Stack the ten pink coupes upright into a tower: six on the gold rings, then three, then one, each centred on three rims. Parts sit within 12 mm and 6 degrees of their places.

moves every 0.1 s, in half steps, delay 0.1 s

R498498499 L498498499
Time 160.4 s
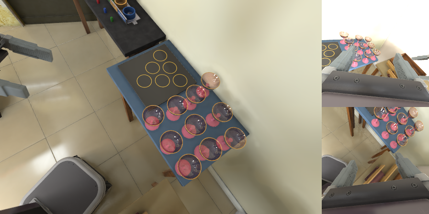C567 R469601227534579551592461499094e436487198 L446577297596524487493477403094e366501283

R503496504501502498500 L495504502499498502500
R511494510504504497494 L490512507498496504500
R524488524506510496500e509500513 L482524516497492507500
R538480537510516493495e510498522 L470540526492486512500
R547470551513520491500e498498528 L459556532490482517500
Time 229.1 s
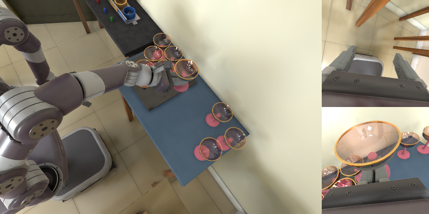C567 R535635340588543523525500403009e441583280 L414725348551586495557461428094e388606357

R466478585500490498500
R469488573500490500500
R474496562502492500500
R482502544
R487502531500496498500
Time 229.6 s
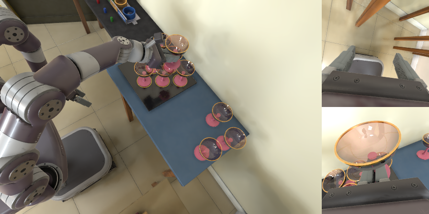C567 R526632362586543529532501405009e440587290 L414725349552586495557461428094e388606357

R493500515
hold
hold
hold
R512504501
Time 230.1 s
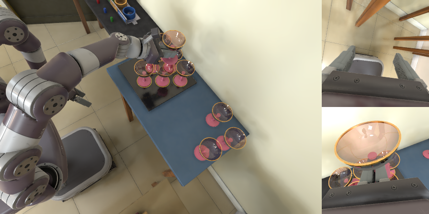C567 R526632364585542531534500406009e440588291 L414725349552586495557461428094e388606357

R526512506
R529520509500500502500
R524522504
R514522501
R504524500
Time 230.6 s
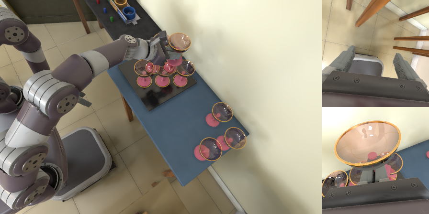C567 R532638366585543530534500406009e445594294 L414725349552586495557461428094e388606357

R500518500
R500512498
R498506498
R498500498500500500535
hold
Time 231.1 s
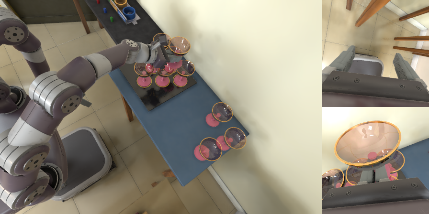C567 R532642367585543530534500406039e445595295 L414725349552586495557461428094e388606357

hold
hold
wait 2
R479492490
R458488482
R452486475502500498500
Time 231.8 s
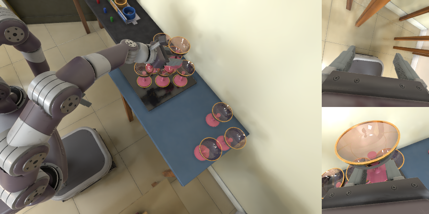C567 R529641366585543531534500406044e442592293 L414725349551586495557461428094e388606357

R457488466500502498500
R465492448500506500500
R475496427500510500500
R489504407500512500500
R502510394500514502500
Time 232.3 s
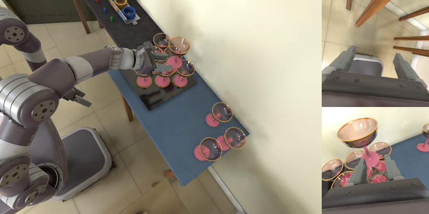C567 R520639352587541527529500404044e435584282 L414725349552586495557461428094e388606357

R514518391500516502500
R523526390500518500500
R528532392498518500500
R532534397498516502500
R536536399500516502500
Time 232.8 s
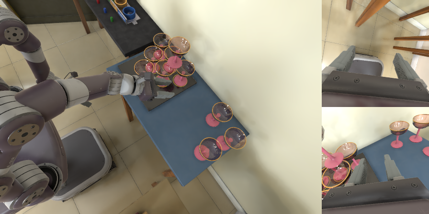C567 R526647320590542513515500401044e436582271 L414725348552586495557461428094e388606357

R536538401500516500500
R534540399500516500500
R532538401500516500500
R530538400500516500500
R529538404500516500500e526516482
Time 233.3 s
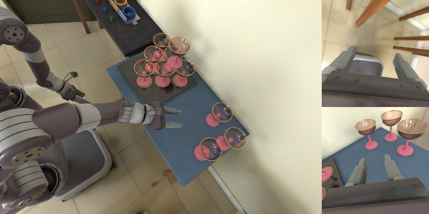C567 R536658293591542501500501400044e441586265 L414725348552586495557461428094e388606357

R524534412500516500500e528514485
R519528425498514500500
R516522441498510500500
R512514457500506498500
R504506478500504498500
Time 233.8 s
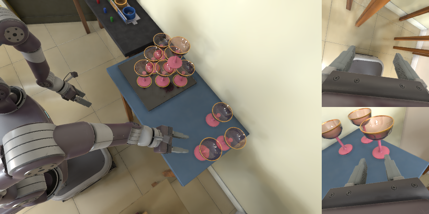C567 R541665276590542492491500400044e447590261 L414725348552586495557461428094e388606357

R501500494500502500500
hold
hold
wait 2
R498496500
R496496500
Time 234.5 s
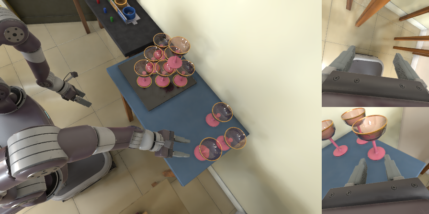C567 R542666274590542491489500401044e447590261 L414725348551586495557461428094e388606357

hold
R498498500
hold
hold
R518502498
R539506496
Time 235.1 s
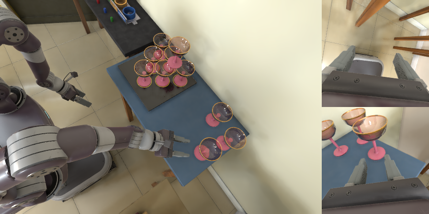C567 R545666274590542491489501401044e448591261 L413725348552586495557461428094e388606357

R555514493
R563518492
R561514492
R553512493500500500500
R539508494
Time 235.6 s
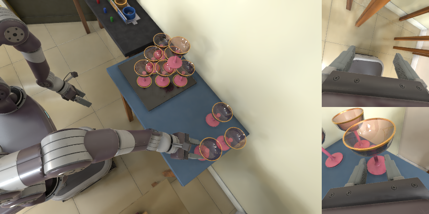C567 R560670272590542490489500401044e459598261 L414725348552586495557461428094e388606357

R526504497
R512500497
hold
R498498500
R498498500498500500463
hold
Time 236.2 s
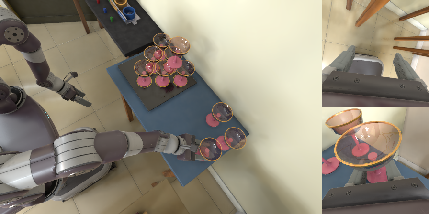C567 R564671272590542490489500401035e462600261 L414725348552586495557461428094e388606357

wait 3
R498498500500500500497
hold
hold
R498482500
R496464502
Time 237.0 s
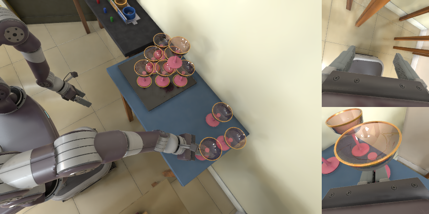C567 R564669272590542490489500401009e462600261 L414725348551586495557461428094e388606357

R489452513502498500500
R477446528
R466444545500496500500
R454444560500492500500
R449446571500490500500
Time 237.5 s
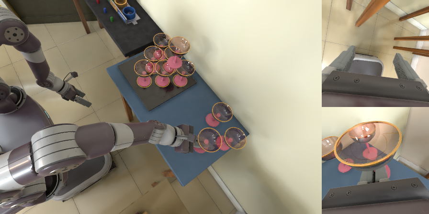C567 R556656282590543494493500400009e453590263 L414725348551586495557461428094e388606357

R446448577500490500500
R444452579500490500500
R444456579500490500500
R446456581500490500500
R446458581500490500500
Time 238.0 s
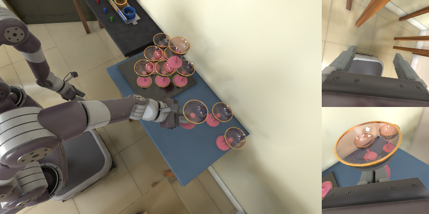C567 R541643304591542502502500400009e442581268 L414725348551586495557461428094e388606357

R444460583500490500500
R444460583500490500500
R446460583500490500500
R448460585502490500500
R448462585500490500500
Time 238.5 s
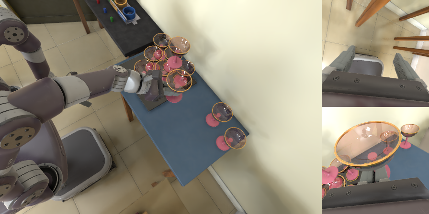C567 R526633327590543510511500401009e434578273 L414725348551586495557461428094e388606357

R448462585500488500500
R448466585500488500500
R451468588500488500500
R455472592502488498500
R459476595502488498500
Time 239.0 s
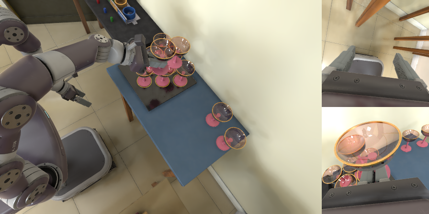C567 R512624354588543520522500403009e430579282 L414725348551586495557461428094e388606357

R471486594500488500500
R483500589500488500500
R496514588502488498500
R506524587502488498500
R515530576502490500500
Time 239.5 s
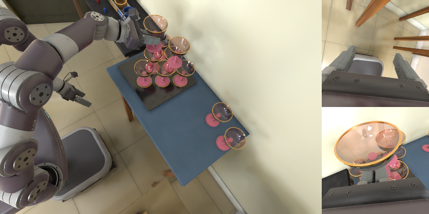C567 R509626377586543528531500405009e433590298 L414725349552586495557461428094e388606357

R520530560502492498500
R518524544502494498500
R513518527
R509508513500498498500
hold
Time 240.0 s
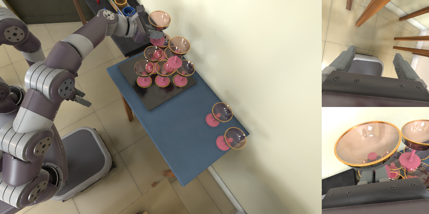C567 R513633389585543532535500406009e437602307 L414725349552586495557461428094e388606357

hold
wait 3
R502498496
hold
R500496496
hold
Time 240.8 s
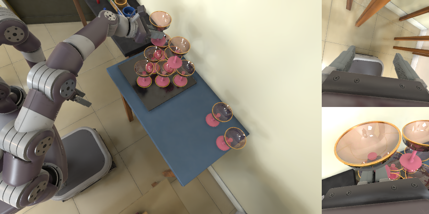C567 R514633389585542532536500407009e437602307 L414725349552586495557461428094e388606357

hold
R511506489
R524514484
R526518484
R521522486
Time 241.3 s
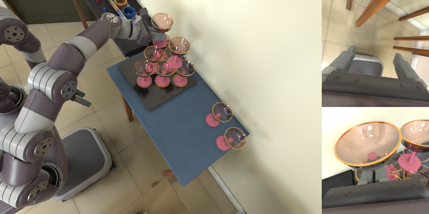C567 R517635387585542532535500407009e439602306 L414725349552586495557461428094e388606357

R513524489502500500500
R505524494
R500518496
R500510496
R498504496
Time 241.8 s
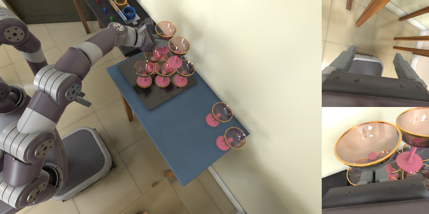C567 R520642385585542532536501407009e440604306 L414725349552586495557461428094e388606357

R498500498500500500535
hold
hold
R500498496
hold
